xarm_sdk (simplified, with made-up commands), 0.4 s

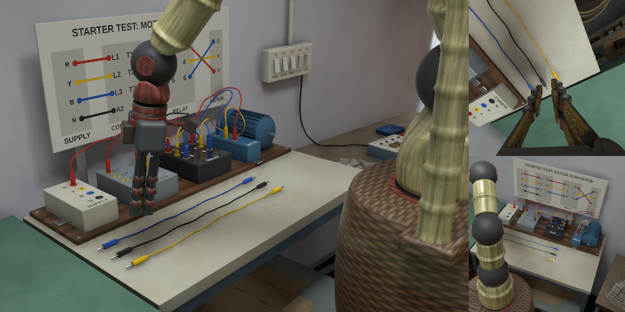R 502 305 123, 12 11 -99, -88 48 -5, 19. Base. Camera -239 847 561, 63 -69 -35, -74 -67 -1
arm.set_servo_cartesian([502.0, 304.6, 123.4, -177.1, 8.7, -118.0])
arm.set_gripper_position(123)
base.move(0.0, 0.0, 0.0)

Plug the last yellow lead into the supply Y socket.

arm.set_servo_cartesian([489.5, 318.1, 72.0, -180.0, 3.7, -90.5])
